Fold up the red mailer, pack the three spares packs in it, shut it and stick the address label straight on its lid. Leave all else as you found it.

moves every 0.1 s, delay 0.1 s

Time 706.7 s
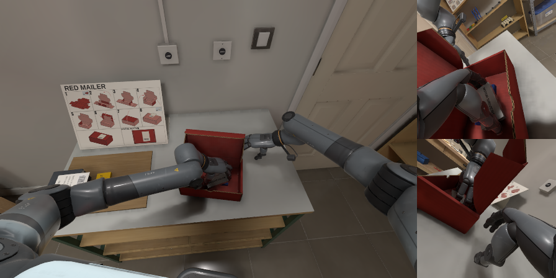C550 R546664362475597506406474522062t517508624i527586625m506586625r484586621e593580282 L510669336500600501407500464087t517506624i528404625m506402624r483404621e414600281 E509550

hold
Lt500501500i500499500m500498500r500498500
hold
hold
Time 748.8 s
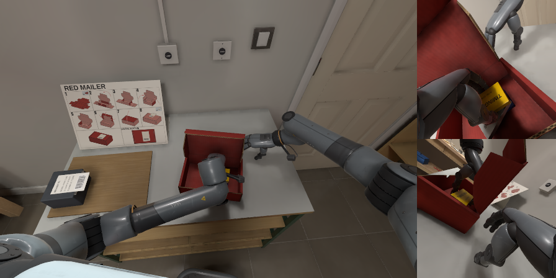C550 R546664362475597506406474522062t517508624i527586625m506586625r484586621e593580282 L512664339500600500488500401051t517487624i527420625m506419625r484419621e430615269 E509550

hold
hold
hold
Lt501491499i500506499m500503499r500501500
Lt500499500i500501500m500501500r500501500
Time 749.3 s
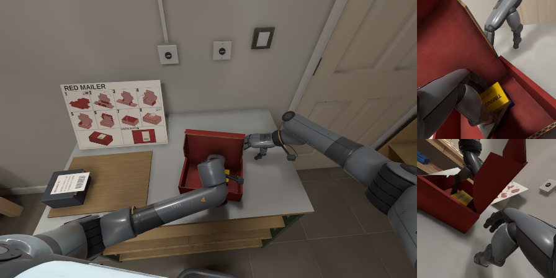C550 R546664362475597506406474522062t517508624i527586625m506586625r484586621e593580282 L512664339500600500488500401052t517488624i527420625m506419624r484419621e430615268 E509550

L499500500t500501500i500499500m500499500r500499500
L499500499t500501500i500498500m500498500r500498500
Lt500501500i500498500m500497500r500497500
hold
Lt500503500i500497500m500497500r500497500
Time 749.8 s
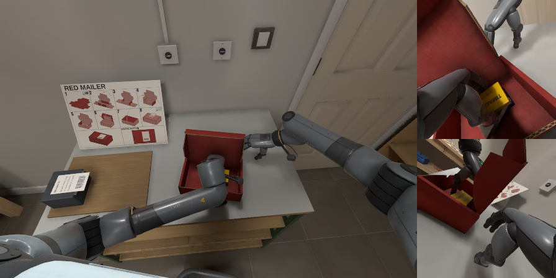C550 R546664362475597506406474522062t517508624i527586625m506586625r484586621e593580282 L512664339500600500488500401056t517490624i527418625m506417624r484416621e430615268 E509550

L499501500m500498500r500498500
Lr500499500
Li500499500
R497500500 L500491497
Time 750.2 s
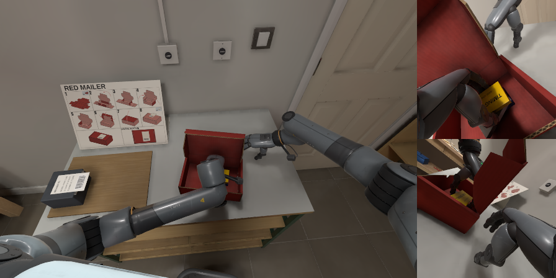C550 R546664362475597506406474522062t517508624i527586625m506586625r484586621e593580281 L511665339500600500488500401061t517492624i527415625m506415624r484414621e430615268 E509550

R491500501 L499472492
R485501501 L497463481
R484501501 L495471466e488501487
R484500501 L494477460e487501484
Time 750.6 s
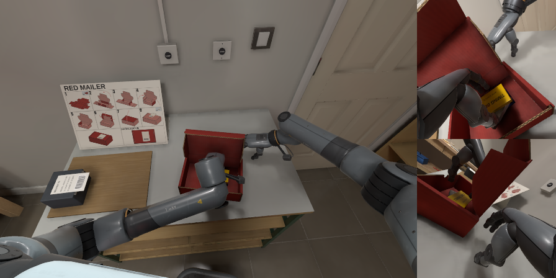C550 R540664363475597506406474522062t517508624i527586625m506586625r484586621e591581282 L510651328500600500488501401061t517492624i527415625m506415624r484414621e426615265 E509550

R484500501 L493475467e489501487
R485501502 L493469479499501500500t500499500r500503500e493499495
R485501502 L493462492499503500500t500492500i500504500m500502500
R484501502500501500500 L493458500500503501500t500496500m500504500r500504500
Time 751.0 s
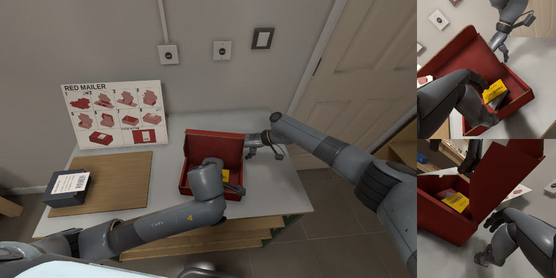C550 R534664363475597506406474522062t517508624i527586625m506586625r484586621e588581284 L507639321501600500486500401059t517490624i527416625m506415624r484416621e422615262 E509550

R484502502 L493456502500503501500t499500500i500500499m500501500r500503500
R485501501 L493456502500503501500t500496500i500502500m500502500r500505500
R485501501 L492456502500503500500t500499500r500502500e504494517
R484501502 L494458507500504500500t500496500i500505500m500505500r500503500
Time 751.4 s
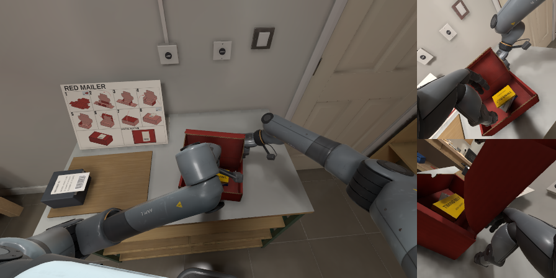C550 R527665364475597506406474523062t517508624i527586625m506586625r484586621e585582285 L504620322501600501481501402052t517486624i527419625m506418625r485421621e424613268 E509550

R484501502 L498461517502504500500i500502500m500501500
R485500502 L502464527503504500500t500492499i500504500m500502500r500503500
R485500501 L505471535503504500500t500497500m500504500
R485500501e492497505 L506481541503503499500t500495500i500504500m500503500
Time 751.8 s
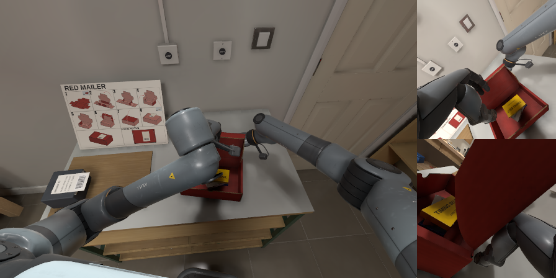C550 R521665365475597506406474523062t517508624i527586625m506586625r484586621e582582286 L505605332501600504475504403042t517481623i526423625m506421625r485424621e429609279 E509550

R484500501 L504493546t500501500i500501500m500501500
R484500501 L502501550m500501500
R484500501 L502505551
R488499501 L502505541
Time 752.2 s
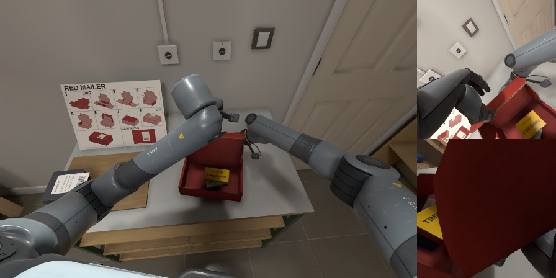C550 R514665365475597506406474523062t517508624i527586625m506586625r484586621e578582288 L506603353501600505474505404041t517482623i526424625m506423625r485424621e433604287 E509550

R494499501 L501503521
hold
hold
hold
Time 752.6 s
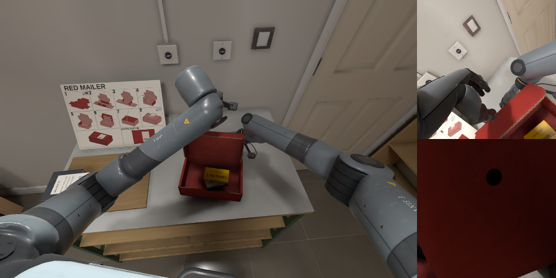C550 R512665365475597506406474523062t517508624i527586625m506586625r484586621e576582288 L506604359502600505474505404041t517482623i526424625m506424625r485424621e434603289 E509550

L500500500
R500501500
R501500499
L500501500
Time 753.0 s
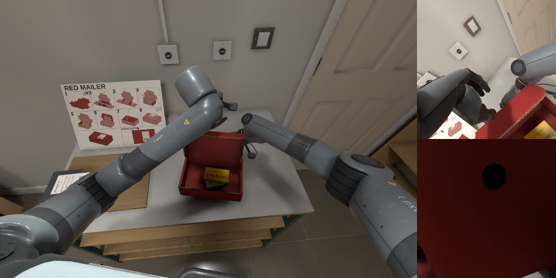C550 R512665365475597506406474523062t517508624i527586625m506586625r484586621e577582288 L507604359502600505474506404041t517482623i526424625m506424625r485424621e434603289 E509550

hold
hold
hold
L500509497
L499518494e493504492
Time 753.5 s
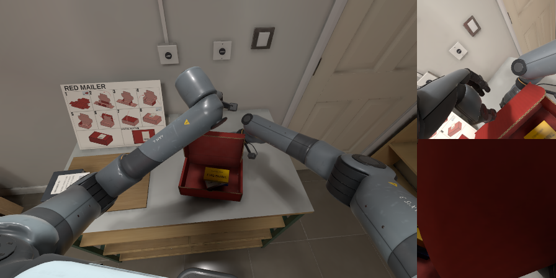C550 R512665365475597506406474523062t517508624i527586625m506586625r484586621e577582288 L507604359502600506474506404041t517482623i526424625m506424625r485424621e433603288 E509550

R500500500 L499521493
L499519491500500500500
R500500498 L498517484
R500500496 L498514477t500501500
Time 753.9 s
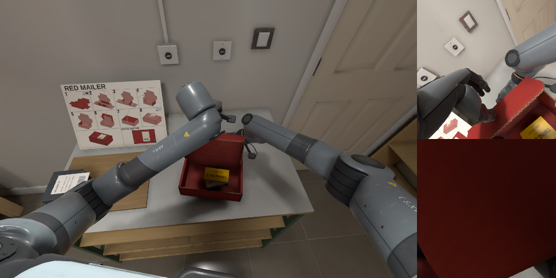C550 R512665365475597506406474523062t517508624i527586625m506586625r484586621e577582288 L506613355502600505474506404041t517482623i526424625m506424624r485424621e430606283 E509550

R500500495 L497512473
R499500496 L497513472
R499500496 L497514474499500500500t501502501
R499500496 L497516475498500501500
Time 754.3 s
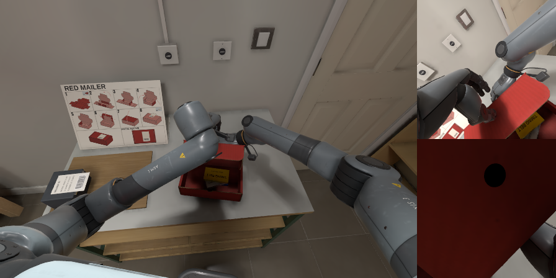C550 R512665363475597506406474523062t517508624i527586625m506586625r484586621e579582287 L505619343502600505474505404041t517481623i526424625m506424625r485424621e426610275 E509550

R500500496 L497518477498500501500
R500499496 L498521478497500501500
R500500496 L497522480
R499500496 L497523481500500500500t500501500
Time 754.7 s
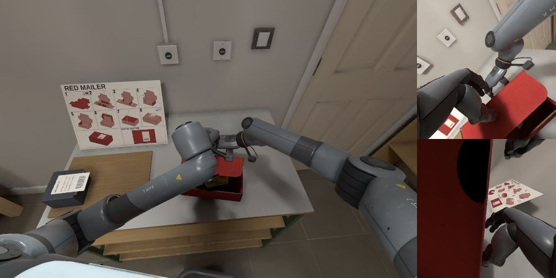C550 R512665362475597506406474523062t517508624i527586625m506586625r484586621e581582287 L504627334501600502474502403042t517483624i526424625m506424625r485424621e423613267 E509550

R500500496 L498524482503500499500e486502480
R500500496 L498524485506500498500
L498517492511500497500
L499509499516499496500t500497500i500502500m500503500r500502500
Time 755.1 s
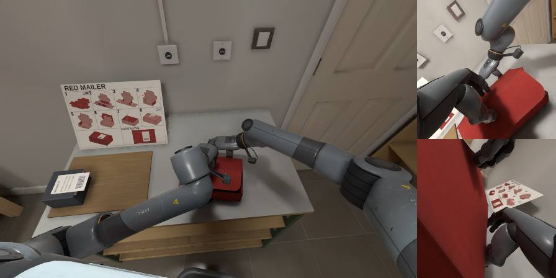C550 R512665360475597506406474523062t516508624i527586625m506586625r484586621e583582286 L503636327502600508474509404044t517484624i526424625m506424624r485424621e417613258 E509550

R499500499 L499505502518499495500t500494499m500501500r501506500
L499504503518500495500t500491499i500503500m500501500
Rt502499500 L499505502517500495500
L498507502517500496500
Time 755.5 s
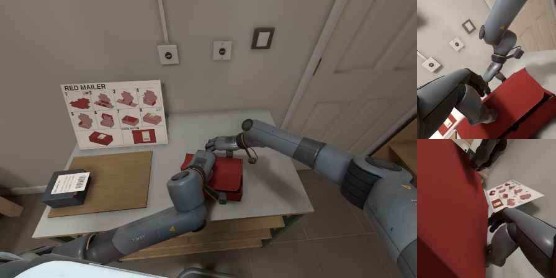C550 R512665360475597506406474522062t515508623i527586625m506586625r484586621e583582287 L503638328510593536477537410039t517481623i526427625m506425624r485430621e412613249 E509550

L498507502517500496500e492497484
L499508501517500496500e494497487
Rt503499500i500501500 L499510499513500496500
L499513497508500497500
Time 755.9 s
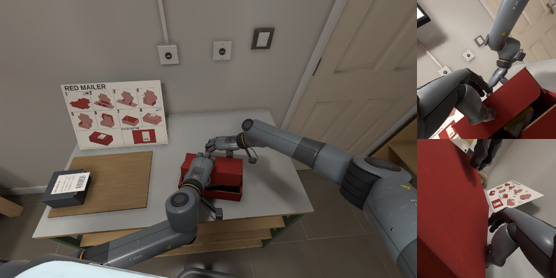C550 R512665360475597506406474523062t516507623i527586625m506586625r484586621e583582286 L502640328514583554479556420036t517479623i526427625m506425624r485430621e410612242 E509550

L499513496506500498500t500496500i500503500m500502500r500502500
L499513495506500499500
L499514494501501500500
L499515494496501501500t501496499i500503499
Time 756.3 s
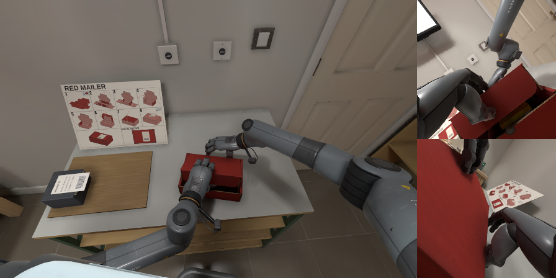C550 R512665360475597506406474523063t517507623i527586625m506586625r484586621e583582286 L502645326516578561480563425035t517478623i526428625m506427624r485431621e409612239 E509550

L500510496494500502500t501495499
Rt503500501 L501504497493500502500t500496500i500502500
Rt502501501 L501502497493500502500t500498500i500501500r500501500
L501502496494500502500t500501500i500499500m500499500r500499500
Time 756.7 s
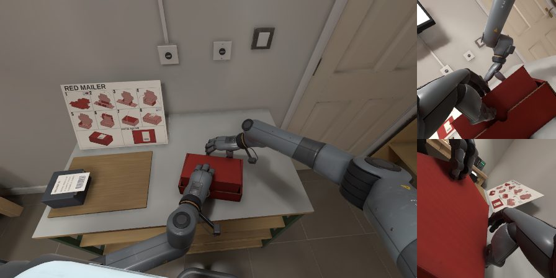C550 R512665360475597506406474522064t517506624i527586625m506586625r484586621e583582286 L502648323514584553479555419036t517479624i526427625m506427625r485431621e410612238 E509550

L502502495494500502500t500502500i500498500m500498500r500498500
Rt501501500 L502502495493500502500t500501500i500500501m500499500r500499500
L501501495493500502500t500501500i500501500r500499500
L501502495494500501500t500503500i500498500m500498500r500497500
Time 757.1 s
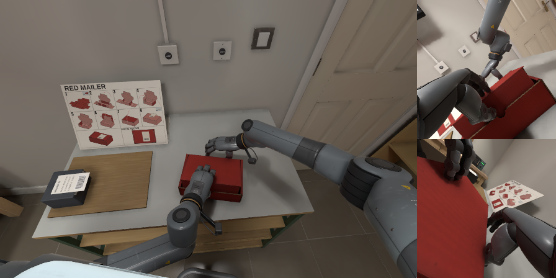C550 R512665360475597506406474523062t518507624i527586625m506586625r484586621e583582286 L502649321512589545477546414039t517480624i526425625m506425625r485429622e411613238 E509550

Rt499500499 L501509494495500501500
L500516494495500501500m500498500
L499517495495500502500t500503500i500497499m500498499r499494500
Rt499499500 L499515496496500502500m500498499
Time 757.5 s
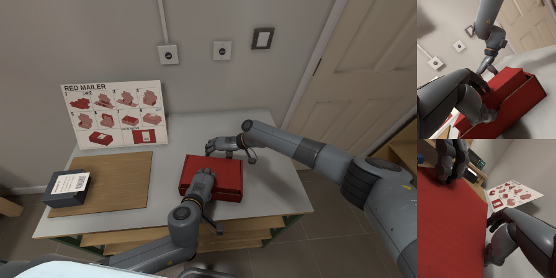C550 R512665360475597506406474523062t518508623i527586625m506586625r484586621e583582286 L502654319510592538477539411045t517483624i526422625m506421625r485426622e412613237 E509550

L500512498496500501500i500499500
L500510499i500501500m500501500r500499499
L500505500499500500500m500502500
hold
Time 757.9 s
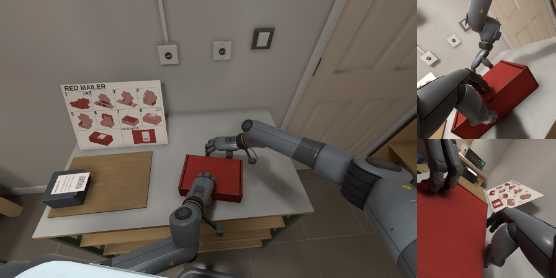C550 R512665360475597506406474523063t517507623i527586625m506586625r484586621e583582286 L502658318509594534476535409049t517485624i527420625m506418624r485422621e412614237 E509550

Lm500503501
Li500502500m500504501
L500503500
L500503500m500504500
R501499501 L500500499t500502500i500498500m500502500r500498500
R504490507 L499481495e494497501
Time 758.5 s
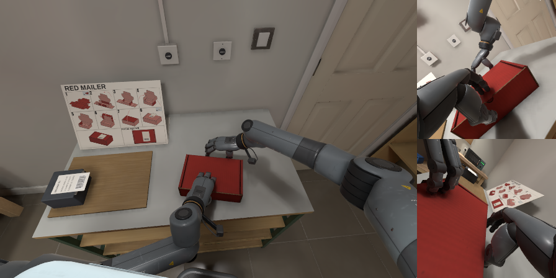C550 R512665360475597506406474523063t517507623i527586625m506586625r484586621e583582286 L502658318509594534476535409049t517485624i526422625m506419625r485421621e412614237 E509550

R507481511t500504500i500497500m500497500r500497500 L495462493498501501500t500499500i500499500m500504500r500500501e488494502
R508479507t500505500m500499500 L479464498494506502500t500499500m500502500r500501500e473483507
R509481500t500511500i500494500m500497500r500495500 L463477503490512504500t500497500i500502500m500502500r500503500e457468513
R508484498t500503500i500496500m500496500 L457484506489514504500t500496500r500502500e451455519
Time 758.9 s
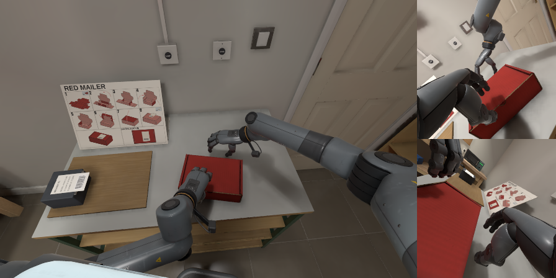C550 R515657363475597506406474523055t517512623i527583625m506584625r484583621e587577287 L493645316508596525467526409047t517485624i526421625m506422625r485422621e400606240 E509550

R508484498t500507500i500495500m500497500r500496500 L456486507489514505500t500499500i500502500
R508484498t499500500i500498500r500498500e513487499 L457491507489514506500
R509484498t500502500i500496500m500495500r500496500 L458495506489514506500t500499500i500502500m500502500r500502500
R509484497t500504500m500497500 L458498505489514507500t500496500m500501500
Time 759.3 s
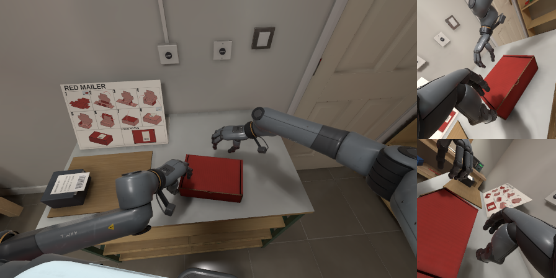C550 R519650362475597507406474523047t517516624i526578625m506580625r485579621e593571286 L474641318504600508446509416044t517484624i526423625m506423625r485423621e382580249 E509550

R509485496t500501500i500498500r500498500 L457500505489514508500t500499500m500501500r500501500
R508490494499499498500t500502500i500497500m500496500r500497500 L456500506489513508500
R507496491499498496500t500506499i500496499m500497499r500495500 L457500507490513508500t500501500
R506500488499498496500t500501500i500498500m500498500r500498500 L457500507491513509500
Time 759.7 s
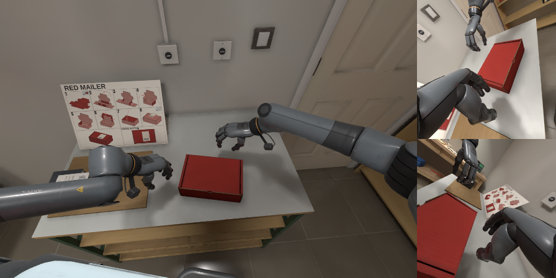C550 R523645358478598505405478521037t517521623i526574624m506575624r485574621e598567285 L453641321490599492429487431042t517482624i526424625m506424625r485424621e377552257 E509550

R505501486499499495500t500504500i500496500m500495500r500495500 L457500506491514509500t500498500i500502500m500502500r500502500
R506502486499499495500 L457500505492514510500t500496500m500501500
R506501486499498495500t500503500i500496500m500495500r500495500e506488499 L457501504492514510500t500498500m500502500
R506501487499498495500t500503500i500496500m500495500r500497500e504487501 L457501504493514511500t500495499i500502500
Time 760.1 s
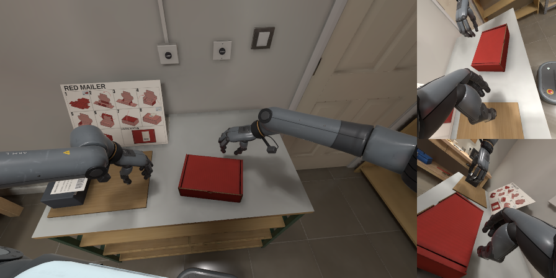C550 R525646352486599504403485520030t517524623i526570624m506570624r485569621e601563284 L433640323473595484419469450037t517479624i526426625m506426625r485426621e378542259 E509550

R506501487499498495500i500499500m500499500r500496500 L458501505493514511500t500501500i500501500
R505502486499498495500t501511498i500495499m500497499 L458501505494514512500t500501500
R505501487499498495500t500503500i500497500m500496500r500496500 L459500504495514512500t500499500i500502500m500503500r500503500
R506501487498498495500t500502500r500497500 L458499504495514512500t500497500i500501500m500501500
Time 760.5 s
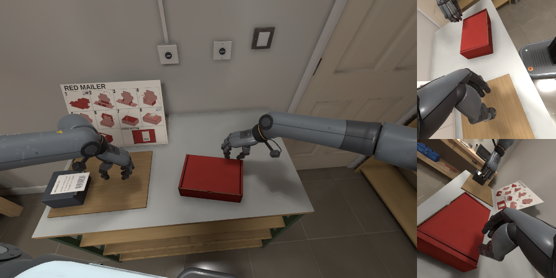C550 R528647346493600502402493517019t517530623i525566624m506566624r486565621e603558283 L414640325454587484418451471034t517478623i526428624m506428625r485428621e379541260 E509550

R506502486498499495500t499500501i500498501m500496501r500495500 L458499504496514512500t501491498i500504499m500502499
R506501487499499495500t500502500i500497500m500496500 L458498504497514513500t500499500i500501500m500501500
R505501487499498495500t500503500i500496500m500496500 L461497504497513512500t500494499i500504500m500503500
R503501492t500503499m500499499 L476498502498508507500t500502501i500499501m500499501
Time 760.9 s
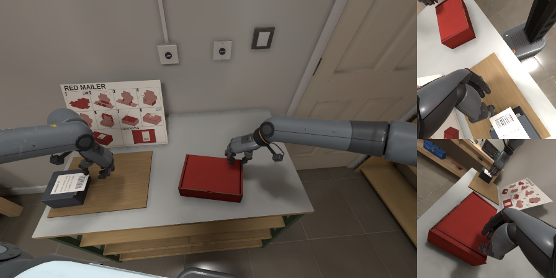C550 R531647341500600500401500515014t517531623i525562624m506561625r486561621e605554282 L396639327437577491423437489026t517473623i526431624m506430624r485429621e379542261 E509550

Rt501511497i500494498m500497499 L492500500t500503501m500499500
Rt500500501i500501500m500500501 L499500500500501501500m500499500
Rt500504499i500497499m500498500
Rt499496501i500501501m500501500 L501502500
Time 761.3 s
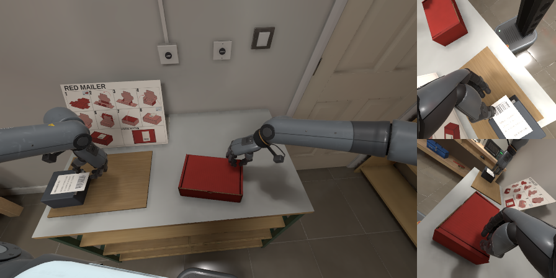C550 R531648341500600500401500515007t517536622i525559624m506560624r486560621e605554282 L395639327436577492424436490031t517476624i526429625m506429625r485429621e379542261 E509550

Rt500503499i500499500m500498499 L498511500
Rt500497501i500501501m500501500 L495520500
Rt500501500i500499500m500499500 L494524500
Rt501506499i500497499m500498500 L494525500
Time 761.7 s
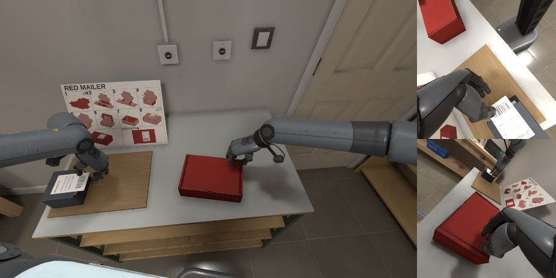C550 R531648341500600500401500515008t517535623i525560624m506560624r486560621e605554282 L394646327436577492424436490031t517477624i526429625m506429625r485429621e379547262 E509550

Rt500498501i500501500m500501500 L494525499500499500500
L494522500t500498500i500503500m500503500r500503500
Ri500502501 L491514499t500496499i500503499m500501500
L488506498t500491499i500505499m500502500r500505500
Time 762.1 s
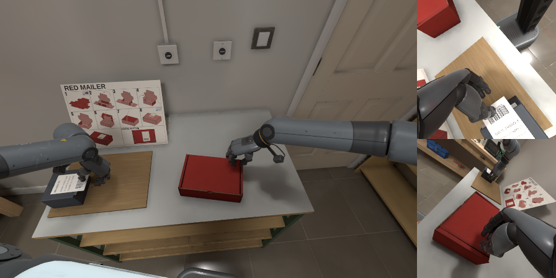C550 R531648341500600500401500515010t517534624i525560625m506560624r486560621e605554282 L390656327436577491424436490026t517474623i525432624m506431625r486432621e379553263 E509550

L485500498t500497500i500503500m500504500
L485497498t500496499i500503499m500502499r500504500
L490498498
Lt500496499i500503500m500501500
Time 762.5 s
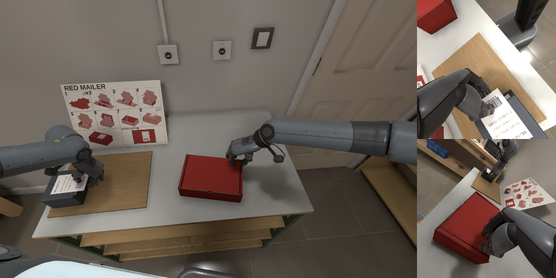C550 R531648341500600500401500515011t517533624i525560625m506561624r486560621e605554282 L385655326436577491424436490019t517469622i525436623m506433624r486436621e379551262 E509550

Lr500501500
Lr500503500
Lt500498500i500501500m500502500r500503500
L500500500t500497500i500501500r500503500
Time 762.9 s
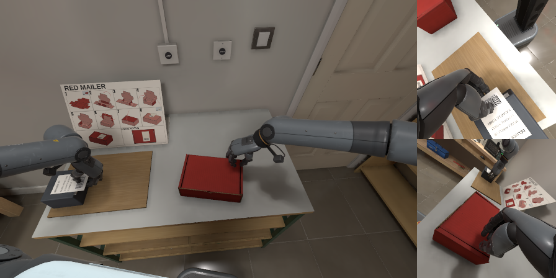C550 R531648341500600500401500515011t517533624i525560625m506561624r486560621e605554282 L385655326436577491424436490015t517467622i525437624m506435624r486439621e379551262 E509550

Li500502500r500502500
Lm500501500r500502500
Lt500497500i500502500m500502500r500502500
hold
Lt500496499i500502500m500502500r500502500
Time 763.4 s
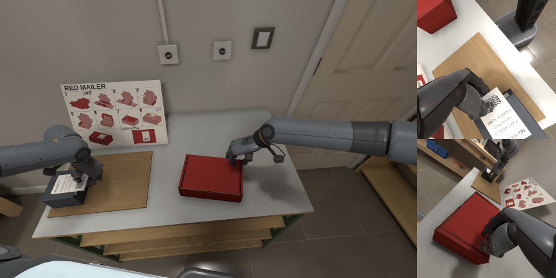C550 R531648341500600500401500515011t517533624i525560625m506561624r486560621e605554282 L385655326436577491424436490012t517466623i525440624m506437624r486441621e379551262 E509550

Lt500496499m500502500r500502500
L500500500t500495499i500502500
L500500500i500502499
Lm500501500r500501500
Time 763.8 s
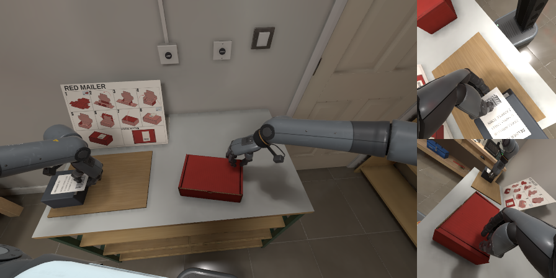C550 R531648341500600500401500515011t517533624i525560625m506561624r486560621e605554282 L385654326436577491424436490009t517465623i525441624m506439624r487443621e379551262 E509550

Lm500502500
Lr500501500
hold
Li500502500
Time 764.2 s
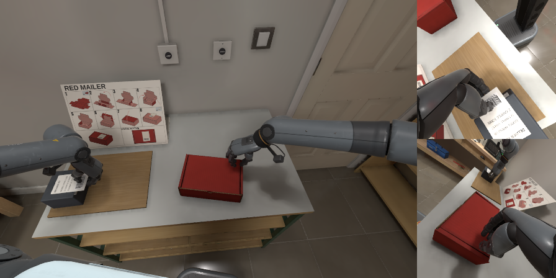C550 R531648341500600500401500515011t517533624i525560625m506561624r486560621e605554282 L385654326436577491424436490008t517465623i525441624m506441624r487444621e379551262 E509550

hold
L500500500
L498495500t501495499r500501500
L496491499
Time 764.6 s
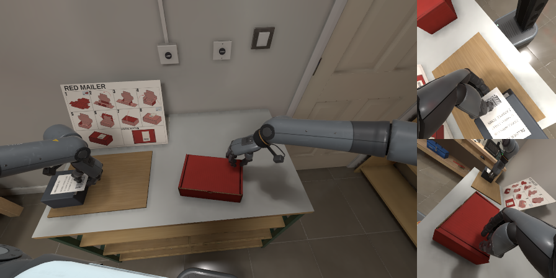C550 R531648341500600500401500515011t517533624i525560625m506561624r486560621e605554282 L385654326436577491424436490006t517464623i525441624m506441624r487445621e379550261 E509550

L494488499t500496499i500504499m500501500
L493488499t500496499r500501500
L493488499t500496499i500503499m500502499
L495489500t501495498i500503499r500501500
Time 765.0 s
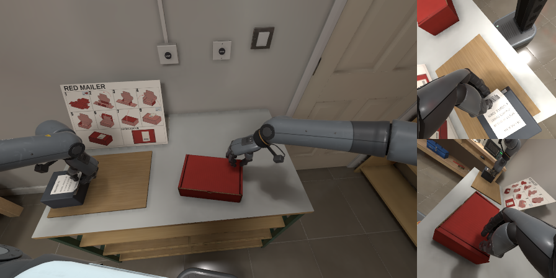C550 R531648341500600500401500515011t517533624i525560625m506561624r486560621e605554282 L383649326437577491424436490000t517459622i524444624m506442624r487446621e378545260 E509550

L496488500t501495498i500504499m500502499
L497486500t501494498
L498482500i500505499
L499478500t501493498m500502500
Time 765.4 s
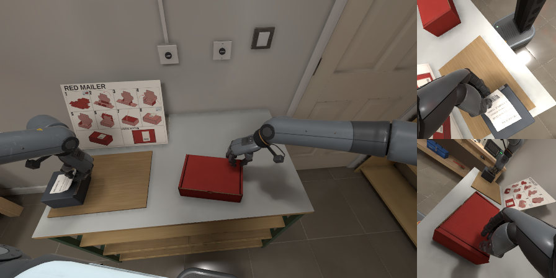C550 R531648341500600500401500515011t517533624i525560625m506561624r486560621e605554282 L381642326436577491424436490000t518458621i524445624m506443623r487446621e379540259 E509550

L501477500t501492497i500506498m500503499r500501500
L505477500t501491497i499507498m500504499
L508477501t501490496i499508497r500501500
L509480501t501488496m500504499r500501500
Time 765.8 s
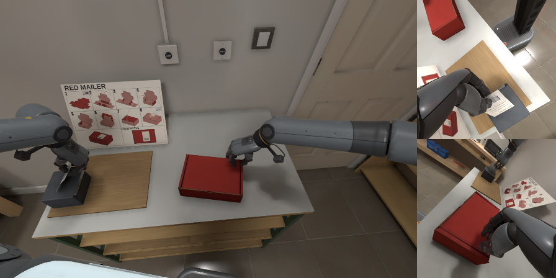C550 R531648341500600500401500515011t517533624i525560625m506561624r486560621e605554282 L383632326436577491424436490000t517458622i524446624m506444624r487447621e380533257 E509550

L506488501t502487495i499509496m500504498r500501500
L502496501500500500500t502486494m500505498r500501500
Lt502486494i499510496r500501500
hold
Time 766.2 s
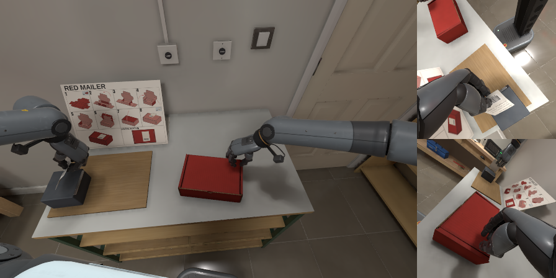C550 R531648341500600500401500515011t517533624i525560625m506561624r486560621e605554282 L385629326436577491424436490000t517457622i524446624m506444624r487448621e380531257 E509550

L500500499
hold
L510500500500504501500
L527500501500512502500
